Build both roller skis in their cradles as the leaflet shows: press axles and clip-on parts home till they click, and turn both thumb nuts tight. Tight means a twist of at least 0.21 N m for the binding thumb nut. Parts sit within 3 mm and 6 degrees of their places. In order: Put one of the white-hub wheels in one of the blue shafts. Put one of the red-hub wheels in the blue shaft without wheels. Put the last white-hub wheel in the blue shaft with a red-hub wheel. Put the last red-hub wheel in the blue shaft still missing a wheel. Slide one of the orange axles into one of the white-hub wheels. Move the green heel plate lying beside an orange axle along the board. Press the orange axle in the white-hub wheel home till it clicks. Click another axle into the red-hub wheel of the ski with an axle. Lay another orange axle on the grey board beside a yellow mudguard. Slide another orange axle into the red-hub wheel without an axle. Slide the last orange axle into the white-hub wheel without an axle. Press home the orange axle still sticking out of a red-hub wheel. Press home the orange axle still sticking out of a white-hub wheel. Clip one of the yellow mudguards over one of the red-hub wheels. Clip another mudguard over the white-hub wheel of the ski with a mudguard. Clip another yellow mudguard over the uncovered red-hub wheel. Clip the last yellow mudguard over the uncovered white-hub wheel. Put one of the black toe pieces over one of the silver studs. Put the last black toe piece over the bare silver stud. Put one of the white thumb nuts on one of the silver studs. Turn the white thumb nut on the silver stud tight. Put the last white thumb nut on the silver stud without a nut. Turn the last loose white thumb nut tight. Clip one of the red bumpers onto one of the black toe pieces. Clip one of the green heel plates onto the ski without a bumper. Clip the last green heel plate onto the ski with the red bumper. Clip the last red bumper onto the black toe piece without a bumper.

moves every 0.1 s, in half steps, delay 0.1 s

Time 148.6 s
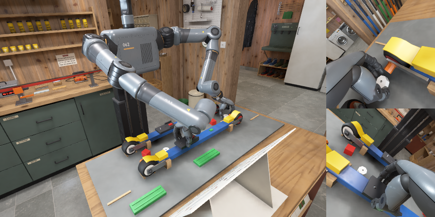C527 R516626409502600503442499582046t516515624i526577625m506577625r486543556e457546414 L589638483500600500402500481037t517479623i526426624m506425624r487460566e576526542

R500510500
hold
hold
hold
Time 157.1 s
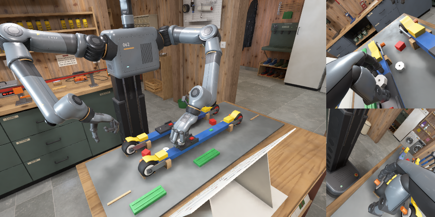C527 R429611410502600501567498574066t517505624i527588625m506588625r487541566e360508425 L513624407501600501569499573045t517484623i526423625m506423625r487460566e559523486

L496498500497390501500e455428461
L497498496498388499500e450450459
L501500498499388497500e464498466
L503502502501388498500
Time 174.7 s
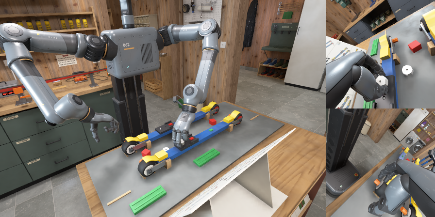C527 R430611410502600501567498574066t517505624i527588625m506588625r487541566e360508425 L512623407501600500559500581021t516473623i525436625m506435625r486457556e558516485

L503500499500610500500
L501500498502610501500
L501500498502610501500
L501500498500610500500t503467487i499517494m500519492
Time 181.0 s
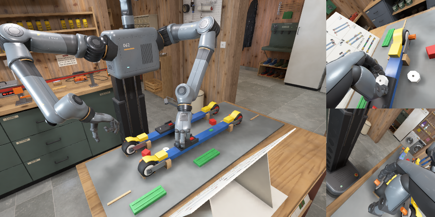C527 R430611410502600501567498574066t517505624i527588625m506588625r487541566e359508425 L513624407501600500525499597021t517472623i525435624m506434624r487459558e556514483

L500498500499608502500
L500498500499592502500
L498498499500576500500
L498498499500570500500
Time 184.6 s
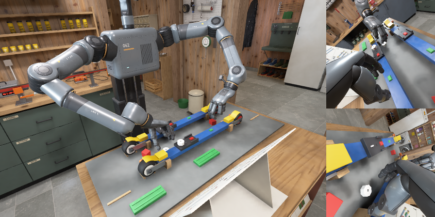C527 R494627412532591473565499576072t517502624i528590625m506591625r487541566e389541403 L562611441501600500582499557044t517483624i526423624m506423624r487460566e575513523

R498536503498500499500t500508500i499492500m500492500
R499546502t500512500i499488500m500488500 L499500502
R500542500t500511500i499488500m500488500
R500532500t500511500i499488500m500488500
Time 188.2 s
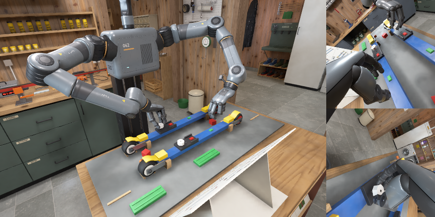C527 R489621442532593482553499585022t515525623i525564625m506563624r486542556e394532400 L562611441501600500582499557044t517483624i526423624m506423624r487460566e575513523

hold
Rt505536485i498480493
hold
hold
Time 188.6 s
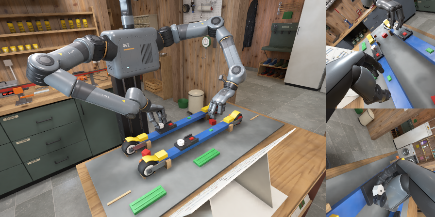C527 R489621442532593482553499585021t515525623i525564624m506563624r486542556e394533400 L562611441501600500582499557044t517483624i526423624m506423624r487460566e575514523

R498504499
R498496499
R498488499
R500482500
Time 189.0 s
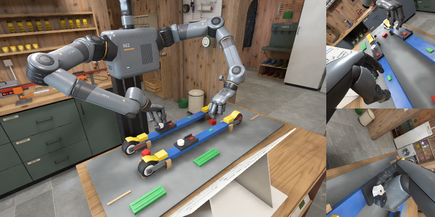C527 R489620442531593482553499585021t514525623i525563625m506563624r486542556e393532400 L562611441501600500582499557044t517483624i526423624m506423624r487460566e575514523

R500486500t508535486i498481493
hold
R499498502 L500500500
Rt507534487i499482493m500483492
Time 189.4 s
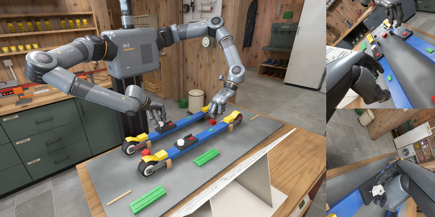C527 R489618442531593482553499585022t515525623i525564625m506562624r486542556e393531400 L562611441501600500582499557044t517483624i526423624m506423624r487460566e575513523

hold
R498506499501502498500
R497510501500502496500
R497512501
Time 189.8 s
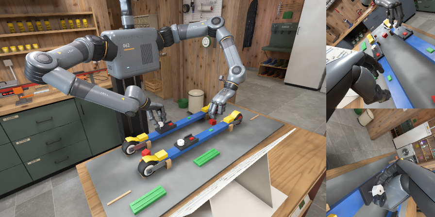C527 R489619442532593482554498584022t516525623i525564625m506562624r486542556e393531400 L562611441501600500582499557044t517483624i526423624m506423624r487460566e575513523

R499510502
R499512502
R500512500
R500510500
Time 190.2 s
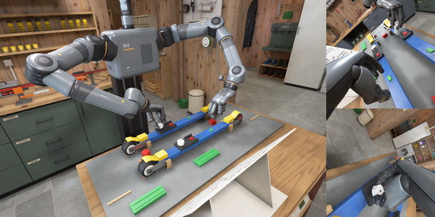C527 R489621442533593482554498584022t516525623i525564625m506562624r486542556e392533400 L562611441501600500582499557044t517483624i526423624m506423624r487460566e575513523

R500508500
hold
R500504500
hold
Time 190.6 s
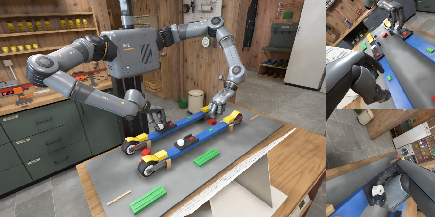C527 R489622442533593482554498584022t516525623i525564625m506562624r486542556e392534400 L562611441501600500582499557044t517483624i526423624m506423624r487460566e575513523

hold
R500500500t502519495i499490497m500491496 L500494500t500506500i501494500m500494500
R500498500t500499500i500499500m500499500 L501490503t500511500i501489500m500489500
R500490500i500501500m500501500 L503498520500506500500t500514500i501486500m500486500
R500480500500498500500t500499500i500502500m500501500 L506512540500512500500
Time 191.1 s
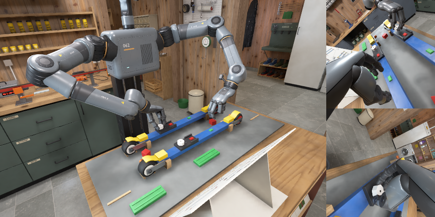C527 R489622442533593482554498584024t516523623i525565625m506563625r486542556e393534400 L562610442501600500582499557058t517490624i527416625m506416625r487460566e575513524

R500470500500496500500t500499500i500502500m500502500 L507530566500518500500m500495500
R499466502502490501500t500498500i500502500m500503500 L509546587500524500500i500499500
R500476500502470505500t500494500i501508500m500510500r500499504 L510560597502526501500
R501488498502450508500t501492500i501511500m500513500r500498506 L511562588502524501500
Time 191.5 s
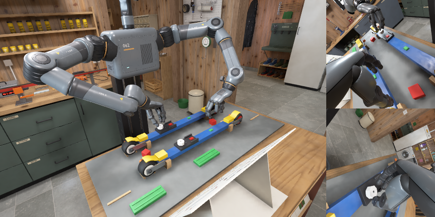C527 R488616442533593484549497587029t516521623i525567625m506565625r486542556e391531401 L564617457501600500590499544073t517498624i528409624m506408625r487460566e576515531

R503494495503434511500t501495500r500497507 L508554564500518500500
R502496492502424513500r500499506 L505540537500510500500
R504496493500420512500r500500504 L500528516
R505496496498420512500r500501503 L500518504
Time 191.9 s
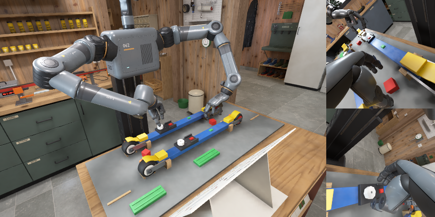C527 R489615442530596502500498600046t517515623i526577625m506578625r487540564e398536399 L565628469501600500594500533073t517498624i528409625m506408625r487460566e576519535

R504494497495420513500 L500508500
R504494497492420514500r500500501e607488497
R504496497491418513500 L500500500
R504496497489418512500
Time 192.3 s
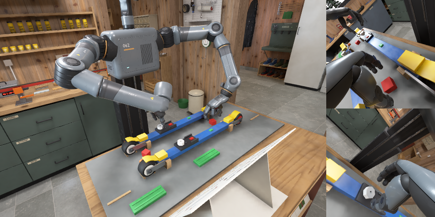C527 R489614442517598514444498583046t517515623i526578625m506578625r487540566e418536397 L565629469501600500594499533073t517498624i528409625m506408625r487460566e576521535

R501498498486420508500
R501496498485418506500
R501496498484418505500
R502496501485420503500
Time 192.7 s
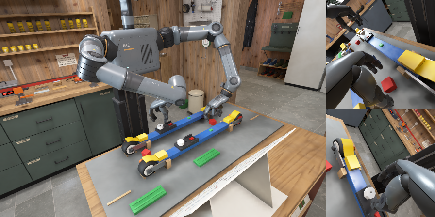C527 R489613441504599512407499536046t517515623i526578625m506578625r487540567e437533400 L565630469501600500594499533073t517498624i528409625m506408625r487460566e576521534

R502498501486422501500
R500498500485428498500
R500500500489446499500
R498506499494466499500
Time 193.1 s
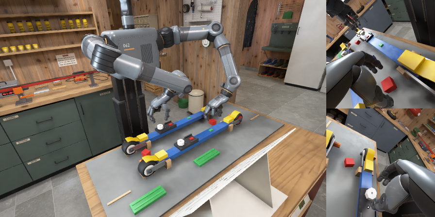C527 R489612441500600503402500482046t517515623i526578625m506578625r487540567e449527404 L565630469501600500594499533073t517498624i528409625m506408625r487460566e576521534

R498512499496484500500
R500516500
R500512500
R500504500
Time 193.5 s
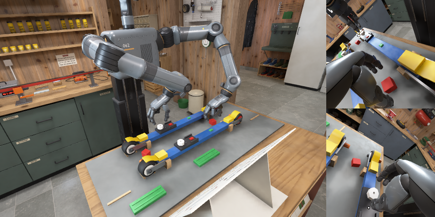C527 R489615441499600501404500472046t517515623i526578625m506578625r487540567e452527406 L565629469501600500594499533073t517498624i528409625m506408625r487460566e576521534

hold
hold
R498510499501502498500t500501501i500499500m500499500
R498522499
R498528499t500501500
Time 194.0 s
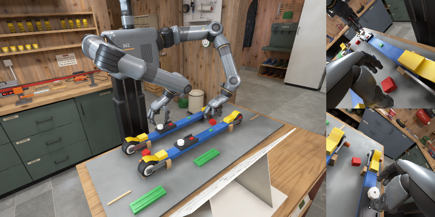C527 R489616441500600501404500473045t517516624i526577625m506577625r487540567e452527406 L565629469501600500594499533073t517498624i528409625m506408625r487460566e576521534

R500528500
R500522500
R500514500
R500506500
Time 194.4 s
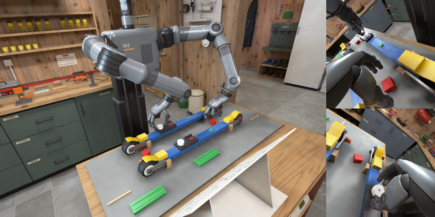C527 R489622441500600501404500473044t517516623i526577625m506577625r487540567e453531407 L565630469501600500594499533073t517498624i528409625m506408625r487460566e576521534

hold
hold
Re505494503
Re517470507
Re528452515 Le499496493
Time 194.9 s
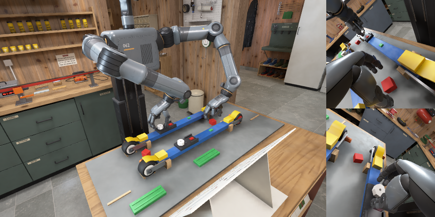C527 R489622441500600501404500473044t517516623i526577625m506577625r487540567e453531407 L565629469501600500594499533073t517498624i528409625m506408625r487460566e576521534

Re532446520 Le499492493
Re534444526
Re531450526
Re522462522
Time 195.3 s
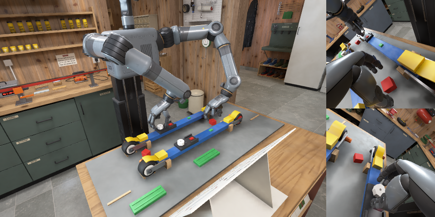C527 R489622441500600501404500473044t517516623i526577625m506577625r487540567e460520411 L565630469501600500594499533073t517498624i528409625m506408625r487460566e576520534

hold
hold
hold
hold
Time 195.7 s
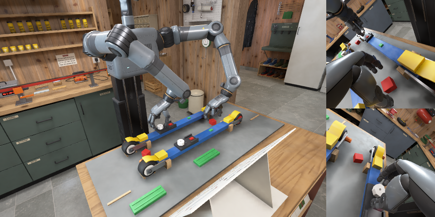C527 R489622441500600501404500473044t517516623i526577625m506577625r487540567e462515414 L565629469501600500594499533073t517498624i528409625m506408625r487460566e576520533

R501500498t500504500i500495500m500495500
R503502499t500510500i499489500m500489500
Rt500512500i499487500m500487500
Rt500511500m500489500
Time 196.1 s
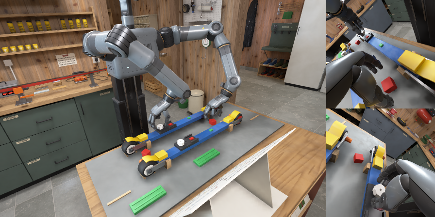C527 R489622441500600501404500473036t517520624i526572625m506573625r487540567e462515414 L565629469501600500594499533073t517498624i528409625m506408625r487460566e576520533

Rt500503500i500498499m500498499
R502500501500508500500t501511496i499493497m500493496r500500499
R502500501500546500500t503525491i499486495m500487493r500500497
R500500500500586500500t504535485i498480493m500481491
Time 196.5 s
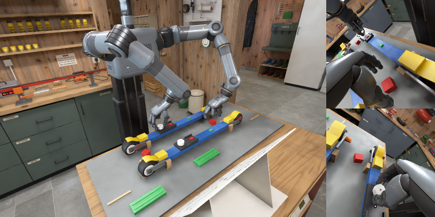C527 R489623441500600501403500475025t517526624i525567625m506568625r487540566e462516413 L565629469501600500594499533073t517498624i528409625m506408625r487460566e576520533

R498500499500606500500t504533486m500482492r500500497
R498498499500610500500t504534486i498480493m500481492r500500497
R497498501500610500500r500500497e429514459
R499500502501610498500r500500497
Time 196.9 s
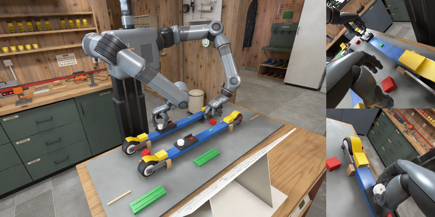C527 R489623441500600500410500544021t516528623i525565624m506567624r487540563e452521406 L565630469501600500594499533073t517498624i528409625m506408625r487460566e576520534

R499500502501610498500r500500497
R499500502501610498500e407500469 Le500502500
R500500500501610498500t506534485r500501497
R500500500501608498500
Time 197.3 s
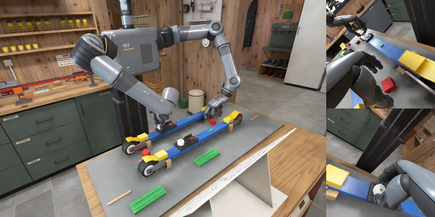C527 R489623441500600500471500596021t516528623i525565624m506566624r487540559e434522398 L565629469501600500594499533073t517498624i528409625m506408625r487460566e576520533

R502500501500608500500
R502500501500610500500r500501499
R500500500501610498500
R502500501501608498500
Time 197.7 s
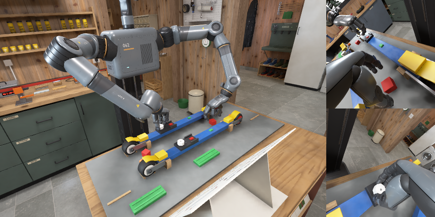C527 R489623441499600500550500586021t517528623i525565624m506566624r487541557e416520396 L565629469501600500594499533073t517498624i528409625m506408625r487460566e576520534

R503500502500610500500
R503498502501610498500e548450508
R504498500499610497500e525498500
R503498499497608501500e492562493
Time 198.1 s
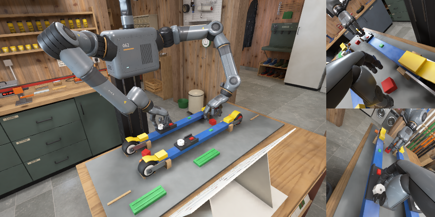C527 R489623442500600502598499522021t517527623i525564624m506565624r487542557e418510397 L565629469501600500594499533073t517498624i528409625m506408625r487460566e576520534

R499500497496608503500e486598488
R497500496496610503500
R501500498497610501500e549592507
R502500501497608501500
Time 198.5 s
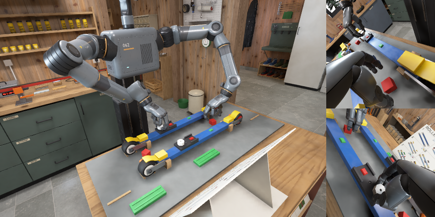C527 R489623441499600501583501444021t518527623i525564624m506565624r487542557e418526396 L565629469501600500594499534073t517498624i528409625m506408625r487460566e576520534

R500500500498608499500e555590524
R500500500498608499500e552584529
R500500500499602502500e546572532
R502500501499588502500
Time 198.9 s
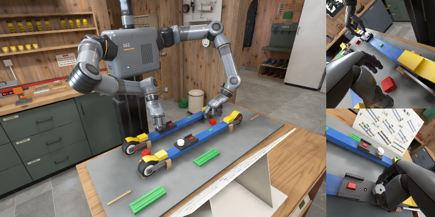C527 R489623441500600501517501401021t518527623i525564624m506565624r487542557e429544400 L566630469501600500594499534073t517498624i528409625m506408625r487460566e576520534

R502500501499552502500
R500500500500518500500
hold
hold
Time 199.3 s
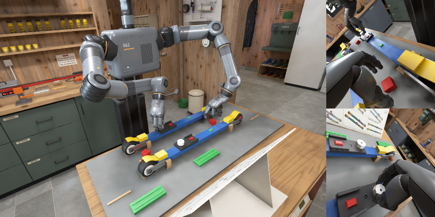C527 R489623441499600501475501403021t517527623i525564624m506565624r487542557e433553405 L565630469501600500594499533073t517498624i528409625m506408625r487460566e576520533

R499498502t503528490i499486495m500487495r500501500
Rt501510498i500495499m500495499r500501500
R500496500t500499500i500501500m500501500r500499500
R500496500500492500500t500499500i500501500r500499500
R502498501500456500500t500499499i500502499m500501499e498460483
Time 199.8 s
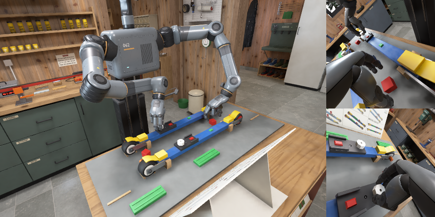C527 R489622441499600501476501403025t517525623i525566625m506567625r487542557e433553405 L565630469501600500594499533073t517498624i528409625m506408625r487460566e576520533

R502498501498414499500t500498500i500502500m500502500
R499498502501394498500t500495500i501505500m500505500r500500502e469408465
R497498501503390499500t500490500i501510500m500510500r500499505
R497498501502390501500t499490500i501509500m500508500r500499505e443410475
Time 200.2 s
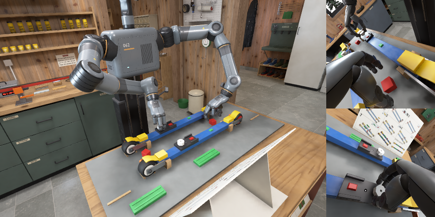C527 R489622441499600501537501407032t517521623i526569625m506570625r487542557e430541400 L565630469501600500594499533073t517498624i528409625m506408625r487460566e576520533

R497500501500390500500t499495500r500499506
R497500501501390498500t500500501r500499505e419436489
R497500501503388499500r500500504
R497500501503388499500r500500503
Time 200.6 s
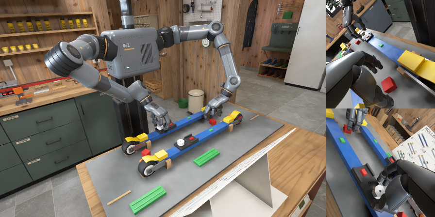C527 R489622441499600500593501462045t517515623i526577624m506577625r487540565e417524396 L565629469501600500594499533073t517498624i528409625m506408625r487460566e576520534

R498500499503388499500t500501500
R499500497502390501500
R499498497502390501500
R500498500502390501500e538492501
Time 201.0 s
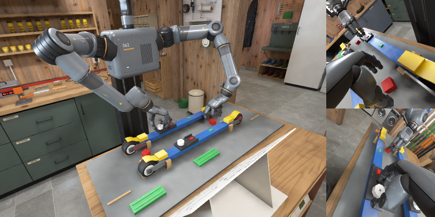C527 R489622441500600499591500542044t517516624i526577624m506577625r487540567e412514397 L565629469501600500594499533073t517498624i528409625m506408625r487460566e576520533

R501500498502390501500
R497502496501388503500
R501500498502390501500
R503500499501390503500
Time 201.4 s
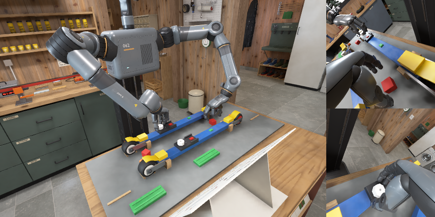C527 R488622441501600500531500595044t517516624i526577624m506577625r487540567e422514397 L565629469501600500594499533073t517498624i528409625m506408625r487460566e576520534

R502500501501390503500e603506525
R504498500501390503500
R503498499499390502500
R502500501500390500500
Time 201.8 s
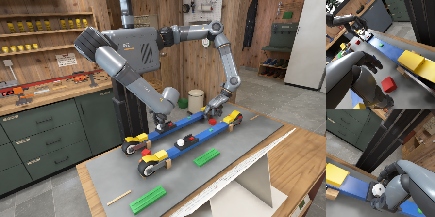C527 R489622441500600501452499588044t517516624i526577624m506577625r487540567e441515401 L566630469501600500594499533073t517498624i528409625m506408625r487460566e576520533

R502500501500390500500
R503500502499390502500e577482554
R503498502497388501500
R503498504497388501500
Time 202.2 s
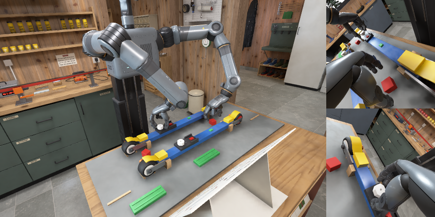C527 R489622440500600501403500525044t517516624i526577624m506577625r487540567e458514410 L565630469501600500594499533073t517498624i528409625m506408625r487460566e576520534

R503500504500396500500
R501500503500424500500
R499500502500458500500
R500500500500484500500
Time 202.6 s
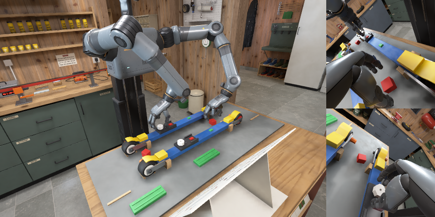C527 R489622441500600501408500462044t517516624i526577624m506577625r487540567e467509419 L565629469501600500594499534073t517498624i528409625m506408625r487460566e576520534

R500502500500496500500
R502500501
hold
hold
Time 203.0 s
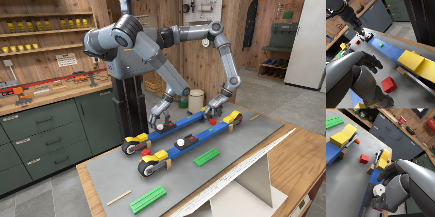C527 R489622441500600501409500458044t517516624i526577624m506577625r487540567e468508420 L565630469501600500594499533073t517498624i528409625m506408625r487460566e576520534

hold
R497502501t500506500i500495500m500494500
Rt500511500i499489500m500489500
R499502502t500512500i499489500m500488500
Rt500511500i499488500m500489500
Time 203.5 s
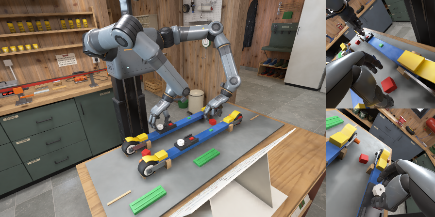C527 R489623441500600501409500458035t517521624i526573625m506572625r487540567e468508420 L565630469501600500594499533073t517498624i528409625m506408625r487460566e576520534

Rt500501500i500501500m500500499
R500500500500506500500t501512496i500494498m500493497r500500499
R500502500500544500500t503527490i499487496m500487494r500500497
R500500500500586500500t504537484i498481494m500481492
